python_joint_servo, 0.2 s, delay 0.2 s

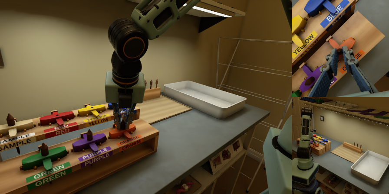R joints -14 27 18 109 -43 50 110, 507 138 141, 26 -30 -92, -77 -64 -1, 15. Torso joints 385. Base. Camera 224 499 409, 46 -81 -36, -85 -52 7
arm.servo_j([-0.251, 0.471, 0.312, 1.894, -0.745, 0.866, 1.921])
arm.gripper.move(0.015)
torso.move(0.385)
base.move(0.000, 0.000, 0.000)

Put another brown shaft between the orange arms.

arm.gripper.move(0.028)
